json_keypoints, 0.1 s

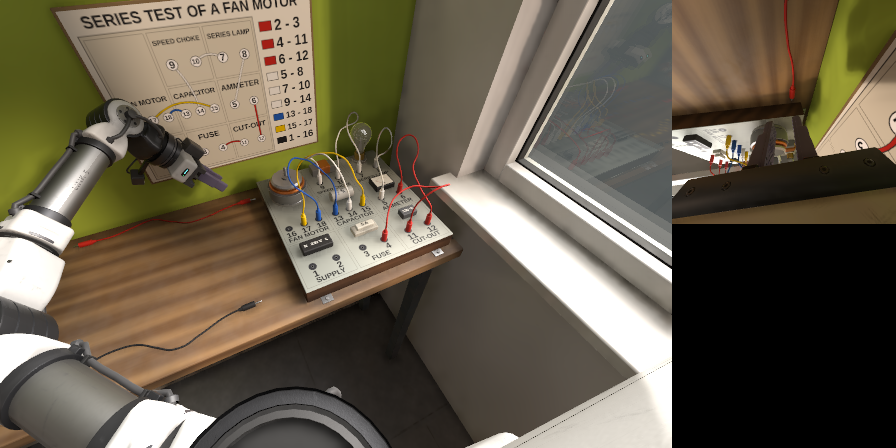R 851 33 113, 13 -54 -83, 97 24 -1, 24. Base. Camera 244 -28 565, 63 -24 -74, -35 -94 0
{"arm": {"points": [835.5, 97.8, 212.8, 829.7, 27.9, 112.9, 872.4, 38.5, 112.7]}, "base": [0.0, 0.0, 0.000]}

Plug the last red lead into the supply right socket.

{"arm": {"points": [840.4, 106.2, 170.6, 840.0, 30.0, 75.4, 882.2, 42.4, 75.3]}, "base": [0.1, 0.1, 0.000]}
